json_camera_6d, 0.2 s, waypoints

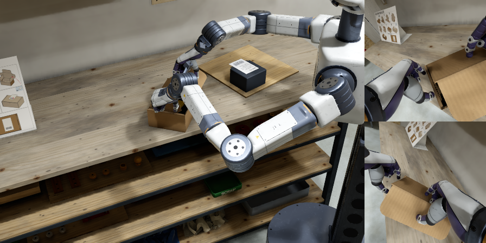R 13 -163 1783, 0 90 44, -95 -15 29, 41, tips 15 9 124, 15 85 125, 6 44 74, -10 40 66, -22 39 59. L -61 -53 1727, 14 55 82, 95 17 -27, 36, tips 15 -12 124, 15 -82 125, 6 -43 74, -10 -41 66, -22 -39 60. Base. Camera 1121, -3 -79 -61
{"right": {"position": [0.013, -0.163, 1.783], "rotation": [-0.321, 0.418, -0.850, -0.947, -0.145, 0.286], "gripper": 0.041, "thumb": [0.015, 0.009, 0.124], "index": [0.015, 0.085, 0.125], "middle": [0.006, 0.044, 0.074], "ring": [-0.010, 0.040, 0.066], "little": [-0.022, 0.039, 0.059]}, "left": {"position": [-0.061, -0.053, 1.727], "rotation": [0.284, -0.819, 0.499, 0.949, 0.167, -0.267], "gripper": 0.036, "thumb": [0.015, -0.012, 0.124], "index": [0.015, -0.082, 0.125], "middle": [0.006, -0.043, 0.074], "ring": [-0.010, -0.041, 0.066], "little": [-0.022, -0.039, 0.060]}, "base": [0.000, 0.000, 0.000]}

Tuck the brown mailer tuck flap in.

{"right": {"position": [0.013, -0.162, 1.783], "rotation": [-0.321, 0.418, -0.850, -0.947, -0.144, 0.286], "gripper": 0.041, "thumb": [0.015, 0.009, 0.124], "index": [0.015, 0.083, 0.125], "middle": [0.006, 0.044, 0.074], "ring": [-0.010, 0.040, 0.066], "little": [-0.021, 0.039, 0.059]}, "left": {"position": [-0.058, -0.044, 1.741], "rotation": [0.292, -0.816, 0.499, 0.947, 0.175, -0.268], "gripper": 0.036, "thumb": [0.015, -0.012, 0.124], "index": [0.016, -0.082, 0.125], "middle": [0.006, -0.043, 0.073], "ring": [-0.010, -0.041, 0.066], "little": [-0.021, -0.039, 0.060]}, "base": [0.000, 0.000, 0.000]}
